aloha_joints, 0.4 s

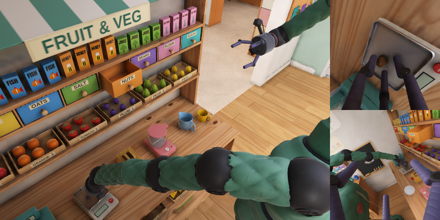R joints 34 13 26 94 57 89 32, 466 -218 621, 17 98 -7, 98 -16 10, 102. L joints 33 84 26 15 -25 21 134, 685 463 71, 40 14 -90, -43 -85 -32, 38. Torso joints 414. Camera 45 586 1114, 54 -49 -68, -68 -74 0
[0.568, 1.466, 0.446, 0.260, -0.429, 0.375, 2.332, 0.37, 0.591, 0.236, 0.452, 1.643, 1.003, 1.553, 0.560, 1.00, 0.414]

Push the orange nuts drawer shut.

[0.543, 1.062, 0.823, 0.376, -0.507, 0.303, 2.436, 0.37, 0.591, 0.235, 0.452, 1.644, 1.002, 1.553, 0.559, 1.00, 0.414]
